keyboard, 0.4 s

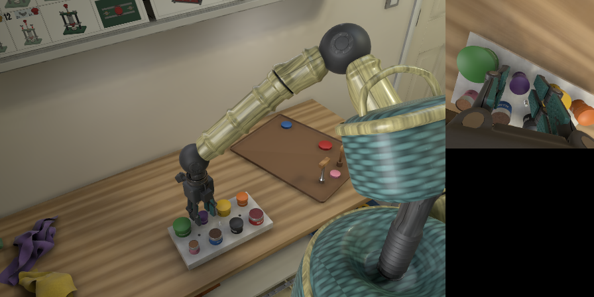R -125 879 767, 0 100 0, 77 0 63, 46. Camera 949, -4 63 78, 100 7 0

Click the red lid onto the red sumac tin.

> d1 r14 w1
